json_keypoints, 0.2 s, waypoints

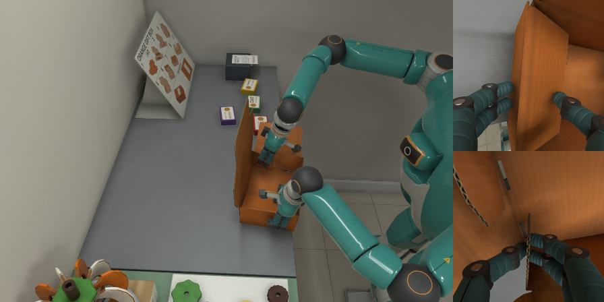R 558 -108 53, 24 -15 -96, 35 93 -5, 0, tips 0 -8 144, 12 7 146, -12 5 146. L 533 115 58, 22 -33 -92, -10 -94 32, 49, tips 0 39 146, 12 -26 146, -12 -27 146. Base. Camera 639 808 920, 4 -74 -67, -100 -5 0
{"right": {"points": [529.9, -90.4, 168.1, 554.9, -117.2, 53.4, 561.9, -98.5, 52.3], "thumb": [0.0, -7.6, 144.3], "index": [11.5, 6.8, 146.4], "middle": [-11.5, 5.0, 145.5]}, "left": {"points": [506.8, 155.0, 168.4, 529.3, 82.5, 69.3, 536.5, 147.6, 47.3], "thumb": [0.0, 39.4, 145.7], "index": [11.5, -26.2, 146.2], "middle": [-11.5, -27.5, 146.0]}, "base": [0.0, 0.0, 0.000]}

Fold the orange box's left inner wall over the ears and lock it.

{"right": {"points": [530.9, -90.5, 164.0, 554.6, -117.1, 48.9, 561.5, -98.4, 47.8], "thumb": [0.0, 21.3, 125.2], "index": [11.5, -22.1, 127.5], "middle": [-11.5, -10.2, 139.2]}, "left": {"points": [508.3, 155.6, 166.1, 530.8, 87.9, 66.4, 535.8, 134.7, 48.5], "thumb": [0.0, 33.4, 144.6], "index": [11.5, -22.2, 145.2], "middle": [-11.5, -22.4, 145.1]}, "base": [-0.1, 0.0, 0.000]}
